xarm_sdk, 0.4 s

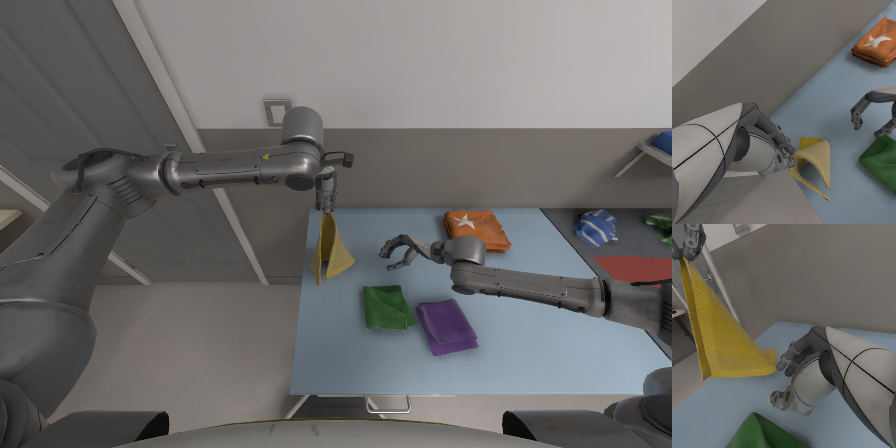R 532 -168 877, -18 68 -71, 97 26 0, 32, tips 15 26 134, 25 74 136, 7 74 135, -12 75 132. L 572 20 1074, -28 -1 -96, -94 20 28, 0, tips 17 -44 135, 26 -59 136, 7 -56 135, -11 -51 131. Base. Head 0 48. Camera 135 -2 1498, 67 0 -75, 0 -100 0
right.set_servo_cartesian([531.9, -168.1, 876.7, -179.9, -45.0, 104.9])
right.set_gripper_position(262)
right.move_thumb(14.6, 26.3, 134.0)
right.move_index(25.1, 74.5, 135.5)
right.move_middle(6.6, 74.4, 135.2)
right.move_ring(-11.6, 75.2, 131.5)
left.set_servo_cartesian([572.3, 20.4, 1074.4, 163.9, -3.6, -101.0])
left.set_gripper_position(0)
left.move_thumb(17.4, -43.8, 134.9)
left.move_index(25.5, -59.0, 136.2)
left.move_middle(6.9, -56.0, 135.5)
left.move_ring(-11.4, -51.1, 131.1)
base.move(0.0, 0.0, 0.0)
head.move(-0.1, 48.0)

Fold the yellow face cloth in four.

right.set_servo_cartesian([531.1, -166.6, 876.7, -179.9, -45.0, 104.9])
right.set_gripper_position(264)
right.move_thumb(14.5, 26.5, 133.9)
right.move_index(25.1, 75.1, 135.6)
right.move_middle(6.4, 73.8, 135.2)
right.move_ring(-11.5, 75.4, 131.6)
left.set_servo_cartesian([572.6, 21.4, 1074.6, 163.9, -3.6, -101.0])
left.move_thumb(19.3, -65.6, 125.9)
left.move_index(22.4, -45.4, 130.9)
left.move_middle(6.0, -49.8, 132.5)
left.move_ring(-11.4, -51.7, 130.8)
base.move(0.1, 0.0, 0.0)
